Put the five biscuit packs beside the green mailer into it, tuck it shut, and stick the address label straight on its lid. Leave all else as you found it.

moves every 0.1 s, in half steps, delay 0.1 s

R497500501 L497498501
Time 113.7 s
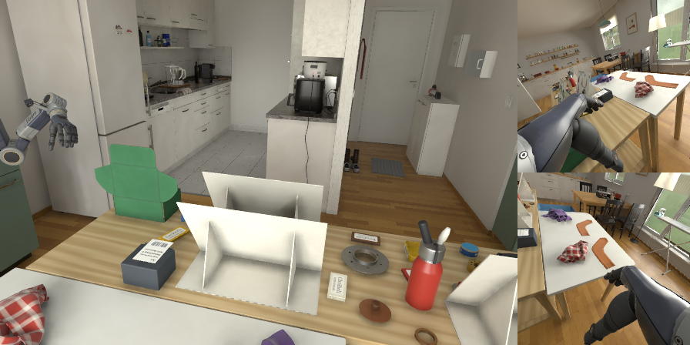C521 R259608449532592521549503413096t515488623i521606624m504606625r487607622l472604602e196620498 L310601560501586449422532553096t515512623i521394624m504394625r487393622l472396602e238622598

Lm500502500
Li498500500m500519499r500511501l500502501
R497498498 Li496500500m500544485r500542494l502524507
Li495500500m502554462r502563467l506554496
L497498498m502540457r503550448l507560468
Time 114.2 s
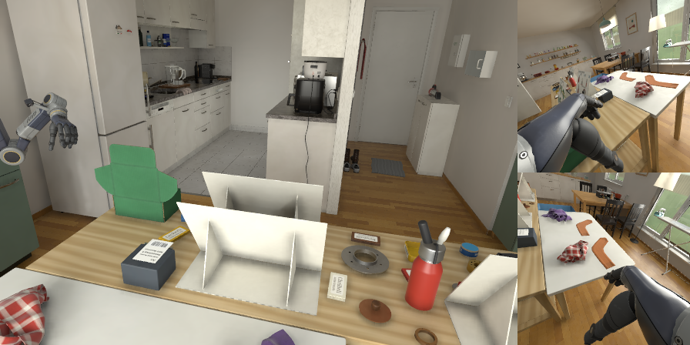C521 R259608449532592521549503413096t515488623i521606624m504606625r487607622l472604602e196620498 L310601560501586449422532553085t515512623i518395624m504429617r487424619l473412608e238622598

Li498500500m502516470l505537455
Ll501510466
Lm500501494l500500486
Lm500500496r500499495l500499494
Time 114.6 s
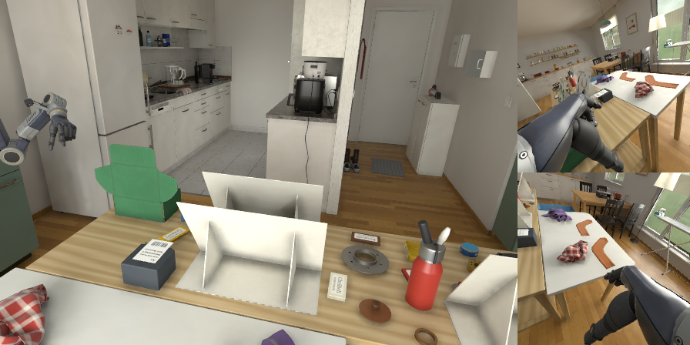C521 R259608449532592521549503413096t515488623i521606624m504606625r487607622l472604602e196620498 L310601560501586449422532553072t515512623i515395624m506456578r490461571l478462564e238622598

Rm500498500 Lm500500497
Ri498500500m500481499r500489501l500498501 Lr500500498
Ri496500500m500456485r500458494l502476507 Lr500500499
Ri495500500m502445462r502437467l506446496
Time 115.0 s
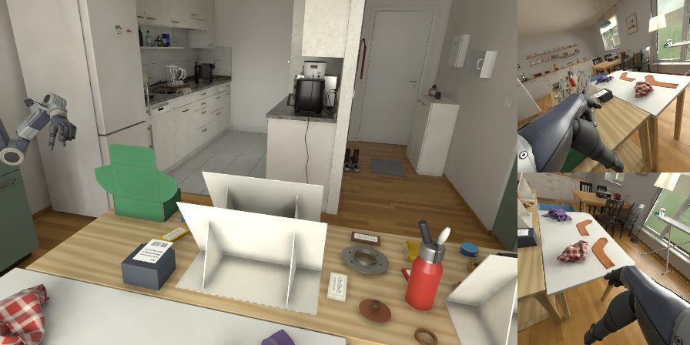C521 R259608449532592521549503413096t515488623i520606624m504593625r487599622l472602604e196620498 L310601560501586449422532553072t515512623i515394624m506456575r490460567l479461560e238622598

Rm502460457r503451448l507440468
Ri498500500m502484470l505463455
Rl501490466
Rm500499494l500500486
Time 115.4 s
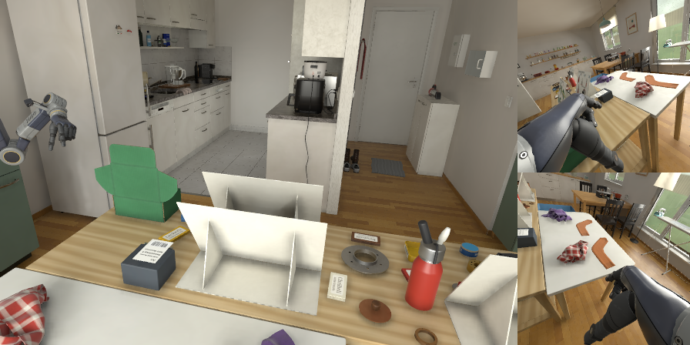C521 R259608449532592521548503413071t515488623i516605624m506544580r490540572l479538570e196620498 L310601560501586449422532553072t515512623i515394624m506456575r490460566l479461560e238622598

Rm500500495r500500495l500501494
Rm500500497 B503502504
B509508514
B518516527
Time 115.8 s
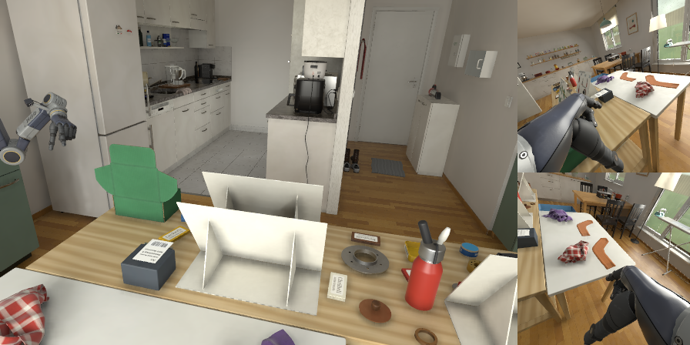C521 R260608450532592521549503413072t515488623i515606624m506544575r490540567l479539560e197620498 L310601561501586449421532553072t515512623i515394624m506456575r490460566l479461560e238622598

B527523540
B535530552
B541535561
B544539567
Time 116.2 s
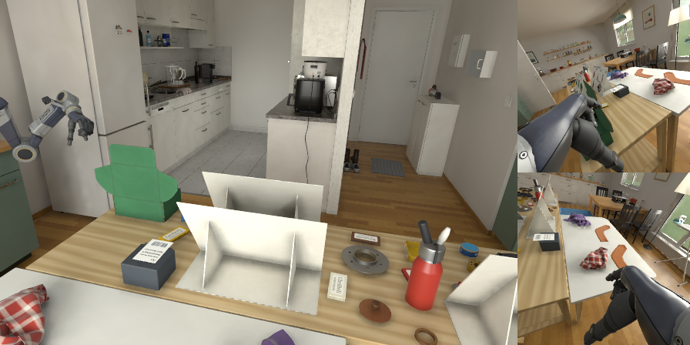C521 R289608464529592526561503421072t515488623i515606624m506544575r490540566l479539560e216620503 L323601582508586450415532541072t515512623i515394624m506456575r490460566l479461560e245622608

B546542571
B547543572
B546542571
B543539566
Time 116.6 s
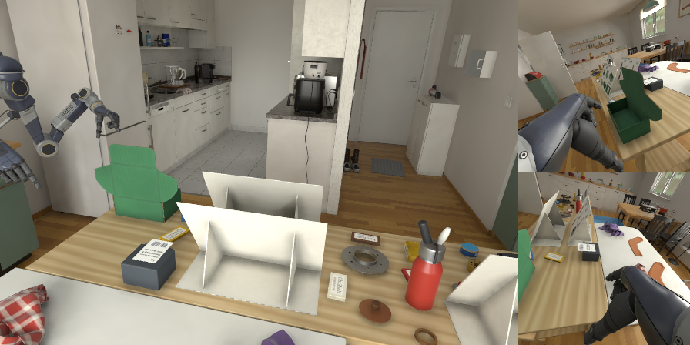C521 R330608497522592531577503436072t515488623i515606624m506544575r490540566l479539560e250620518 L339601619519586453408532522072t515512623i515394624m506456575r490460566l479461560e256622626

B538535559
B533529550
B526522539
B517514526
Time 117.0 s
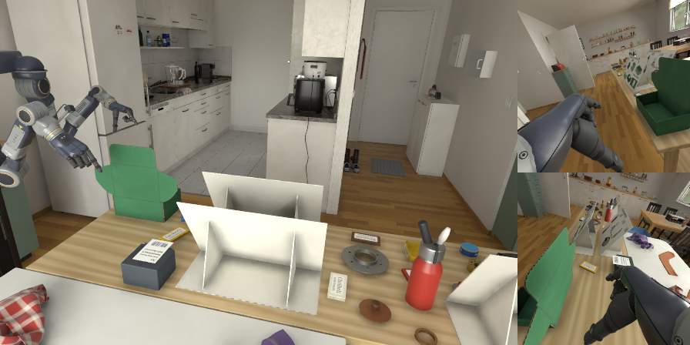C521 R357608529517592534587503450072t515488623i515606624m506544575r490540566l479539560e275620537 L344602650527586456405532506072t515512623i515394624m506456575r490460566l479461560e262622644

B508507513
hold
hold
hold
